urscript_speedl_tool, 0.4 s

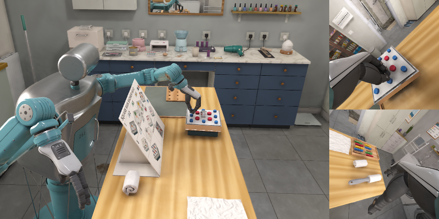R -229 515 574, 0 100 0, 71 0 -71, 96, tips 15 -12 123, 21 106 124, 4 106 125. L 146 648 1310, 0 100 0, -100 0 9, 0, tips 15 -43 124, 23 -53 125, 6 -51 124. Base. Camera 1588, 0 44 90, 100 -1 0

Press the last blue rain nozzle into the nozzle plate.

speedl(in_tool([0.000, 0.000, 0.000, 0.00, 0.00, 0.00]), a=5) # right
rq_move(0) # right
set_thumb([0.000, 0.000, 0.000]) # right
set_index([0.000, 0.000, 0.000]) # right
set_middle([0.000, 0.000, 0.000]) # right
speedl(in_tool([0.115, 0.000, 0.006, 0.00, 0.00, 0.17]), a=5) # left
rq_move(255) # left
set_thumb([0.001, -0.010, -0.004]) # left
set_index([-0.001, 0.006, -0.003]) # left
set_middle([0.001, 0.005, -0.002]) # left
set_base([0.000, 0.000, 0.000])
